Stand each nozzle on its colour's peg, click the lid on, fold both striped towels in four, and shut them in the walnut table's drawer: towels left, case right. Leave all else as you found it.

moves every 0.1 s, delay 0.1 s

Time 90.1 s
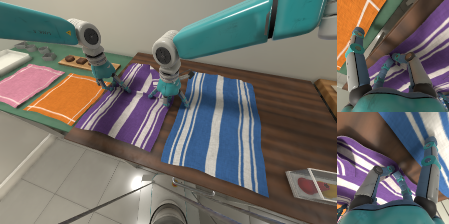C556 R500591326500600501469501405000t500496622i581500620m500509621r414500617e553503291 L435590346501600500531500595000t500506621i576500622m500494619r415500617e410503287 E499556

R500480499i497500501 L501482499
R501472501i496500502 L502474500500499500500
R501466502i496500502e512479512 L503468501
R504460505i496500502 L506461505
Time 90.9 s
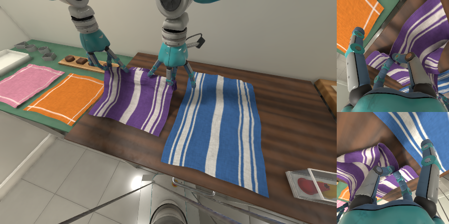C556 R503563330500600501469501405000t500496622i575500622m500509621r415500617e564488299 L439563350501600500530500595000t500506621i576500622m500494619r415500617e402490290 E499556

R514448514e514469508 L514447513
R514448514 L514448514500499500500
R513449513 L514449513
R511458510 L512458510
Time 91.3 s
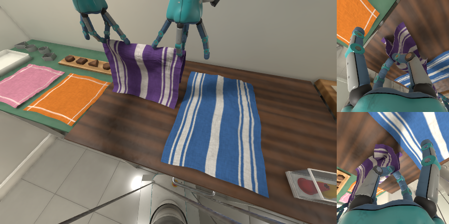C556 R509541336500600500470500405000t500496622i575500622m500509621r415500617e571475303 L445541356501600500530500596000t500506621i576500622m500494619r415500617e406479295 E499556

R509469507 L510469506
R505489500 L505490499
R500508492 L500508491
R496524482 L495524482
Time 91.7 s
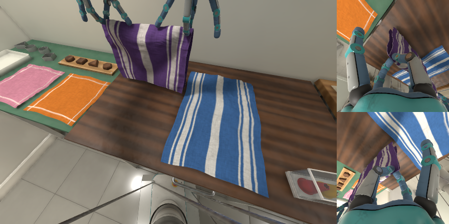C556 R512532338500600500470500405000t500496622i575500622m500509621r415500617e574469303 L448532358501600500530500596000t500506621i576500622m500494619r415500617e409473297 E499556

R492531474 L492531474499500501500
R489535467499499500500e499519497 L490535466
R488536462498499501500e497519497 L489535462499500500500
R487536460 L487536460498500500500
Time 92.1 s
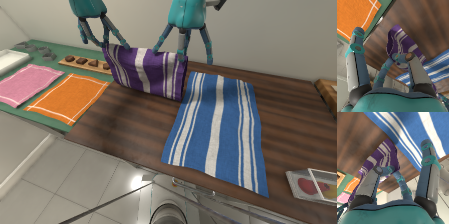C556 R509546327500600499471499404000t500496622i575500622m500509621r415500617e574476302 L445546346500600499530501596000t500506621i576500622m500494619r415500617e401479293 E499556

R487536460499501501500 L487535459
R488535460498501501500 L488535459498500500500
R488535460 L488535459
R487535459499500500500 L488536459498500501500
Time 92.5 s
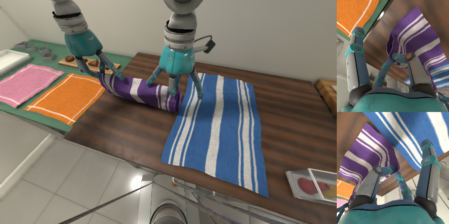C556 R504563310499600496470496405000t500496622i575500622m500509621r415500617e572486300 L440562329499600496529504596000t500506621i576500622m500494619r415500617e390487285 E499556

R487535460498500500500 L488535459
R488533460498500501500 L488533460498500500500
R489530461498500501500 L488529461497500500500
R488523463496500502500 L489523462496500501500
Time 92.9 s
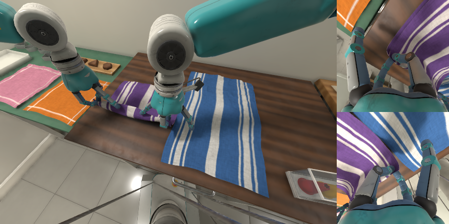C556 R498578292498600494470493405000t500496622i575500622m500509621r415500617e567497296 L435578312499600493529507595000t500506621i576500622m500494619r415500617e383494277 E499556

R488517464495500502500 L489516464495500502500
R489512465495500502500 L489511465494500502500
R490508467494500502500 L490509467494500502500
R491506472494500502500 L491506471495500502500
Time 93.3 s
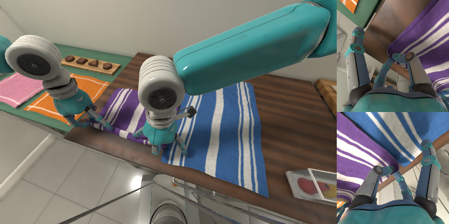C556 R493585277495599486470486406000t500496622i575500622m500509622r415500617e563506291 L430585297496599486529515595000t500506621i576500622m500494619r415500617e378498271 E499556

R493505477496500501500 L493505477496500502500
R496502485497500501500 L496503485497500501500
R498501492 L498501492
R499500496 L499499497499500500500
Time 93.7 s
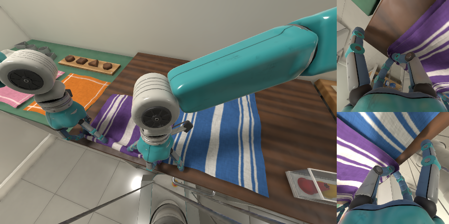C556 R491588269494598480471479407000t500496622i575500622m500509622r415500617e561510288 L428587288494598480529520594000t500506621i576500622m500494619r415500617e376499268 E499556

hold
hold
hold
hold
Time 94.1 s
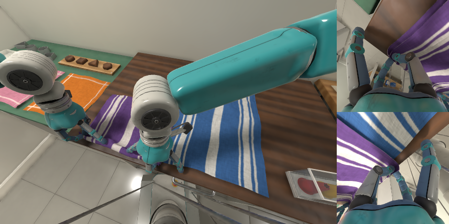C556 R491588268494598480471479407000t500496622i575500622m500509622r415500617e561510288 L427587288494598480529521593000t500506621i576500622m500494619r415500617e376499267 E499556

hold
L500499500
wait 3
Rt500525479i501500500m500465468 Lm500529473
Rt500516487i506500497m500474479r498500498 Lt500485488i505500497m500521483r498500498
Rt500498497i512500494m500494494r496500497 Lt500501498i512500493m500502498r493500494
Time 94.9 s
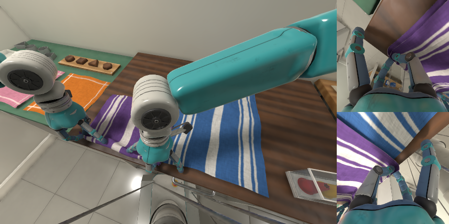C556 R491588268494598480471479407000t500496622i575500622m500509622r415500617e561510288 L427588288494598480529521593000t500506621i576500622m500494619r415500617e376499267 E499556

Rt500484501i518500488m500511501r490500492 Lt500514502i515500491m500486504r493500495
Rt500482502m500515502r492500494 Lt500515503i514500491m500482505r491500493
Rt500484503i509500493m500515504r493500494 Lt500513503i510500492m500483505r493500495
Rt500494501i506500495m500507502 Lt500505501i506500495m500492502
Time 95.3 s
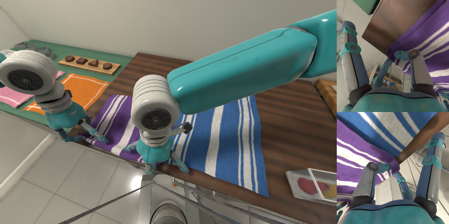C556 R491588268494598480471479407017t500484622i590500614m500515621r407500612e561510288 L427588288494598480529521593018t500517622i590500614m500486621r407500612e376499267 E499556

Ri506500495
Rt500501500i503500497r497500497 Li503500497
hold
Rr497500497
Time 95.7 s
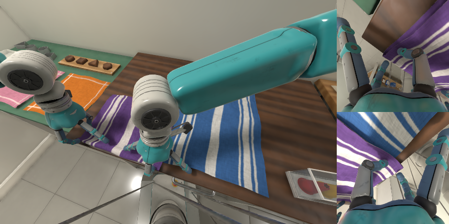C556 R491588268494598480471479407031t500477623i596500609m500522623r406500611e561510288 L427588288494598480529521593031t500522623i594500610m500478623r404500609e376499267 E499556

Ri503500498r497500497 Li502500498
Rr498500498
Ri502500498 Li502500498
R500498500
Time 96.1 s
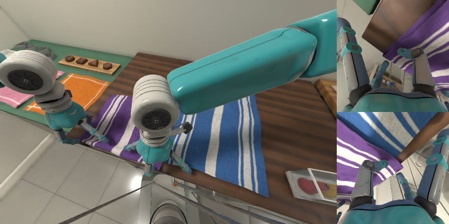C556 R491588268494598480471479407030t500478623i596500609m500522623r406500610e561510288 L427588288494598480529521593031t500522623i594500611m500478623r404500608e376499267 E499556

R500496500 L500496500
R501492501t500496500m500504500 L500492501t500503500i502500498m500496500
R501484503 L501484503
R502478505500499499500r498500498 L502478504t500503500i502500498
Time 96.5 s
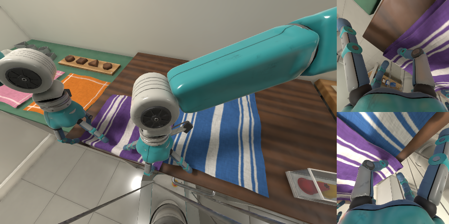C556 R491586268494598480471479407032t500477623i596500608m500522623r406500611e561510288 L427586288494598480529521593032t500523623i593500612m500477623r404500608e376498268 E499556

R502476505 L502476504i502500498
R502477504 L501477504i504500496
R501483502r498500498 L500484503
R501490501 L501491502
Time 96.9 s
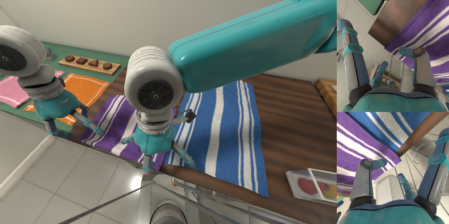C556 R491577271494598480471479406038t500474623i596500608m500526623r407500611e562505291 L428577290494598480529521594038t500526623i592500613m500474623r404500608e374493269 E499556

R500496500 L500495500
R500498500r498500498
L500499499
Rr498500498
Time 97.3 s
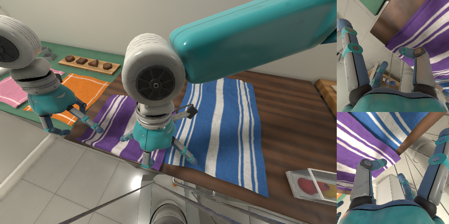C556 R492575271495598480471479406038t500474623i596500608m500526623r408500612e563503292 L428575291494598480529521593038t500526623i592500612m500474623r404500608e374492269 E499556

Rr495500496
hold
B500500496
B500500484
B500500465
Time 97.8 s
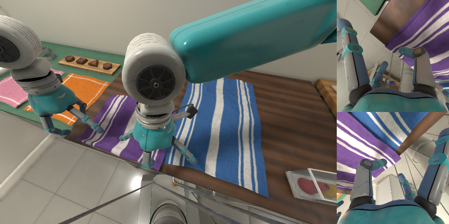C556 R492575271495598480471479406038t500474623i596500608m500526623r405500610e563503292 L428575291494598480529521593038t500526623i592500612m500474623r404500608e374492269 E499556

L501499500501501501500 B500499449
B500498439
L501499501500500500500 B500497435
B500495435
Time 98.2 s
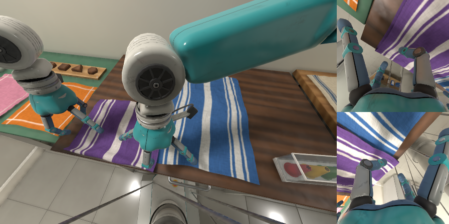C556 R492575271495598480471479406038t500474623i596500608m500526623r404500609e563503293 L428575291493598481529521593038t500526623i592500612m500474623r404500608e374492270 E499556

B500493443
B500491456
B500489473
hold
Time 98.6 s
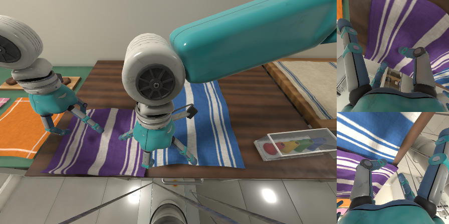C556 R492575271494598480471479406038t500474623i596500608m500526623r404500609e563503292 L428575291494598480529521593038t500526623i592500612m500474623r404500608e374492270 E499556

L498499498
hold
hold
hold
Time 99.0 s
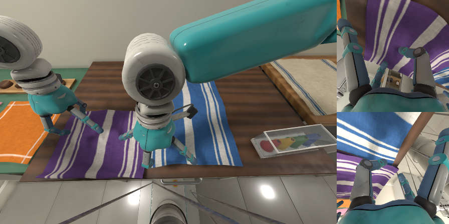C556 R492575271495598480471479406038t500474623i596500608m500526623r404500609e563503293 L428575291494598480529521593038t500526623i592500612m500474623r404500608e374492269 E499556

R502498502t500499500m500502500 L502498502t500502500m500499500 B500500500
R506496505501499500500t500498500 L507495503501499500500m500498500
R514493513502498500500 L516491509502497500500
R522489521502497500500 L525487516503496500500
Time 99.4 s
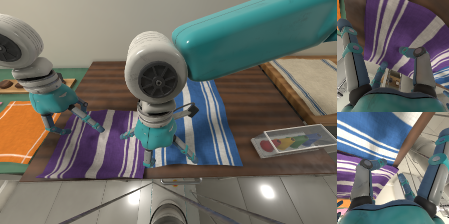C556 R493574272495598481472480406040t500473623i596500608m500527623r404500609e564503293 L429574292494598481528520594040t500527623i592500612m500473623r404500608e375492270 E499556

R531485530503495499500 L535482523504495499500
R537482536504494499500 L543478528504493499500
R540481539504494500500 L546477530505492499500
R541481539504494500500 L547476530506492499500
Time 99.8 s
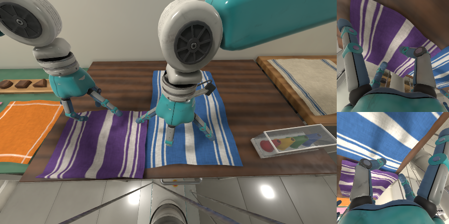C556 R505569285496599485478484404042t500472623i596500608m500528623r404500609e575495296 L443568301496599485521515597042t500528623i592500612m500472623r404500608e383493278 E499556

R541480540504493499500 L547476530505493499500
R541480540505493499500 L547476530505493499500
R541480540505494499500 L546477529505492500500
R541480539504494499500 L544477528506493500500
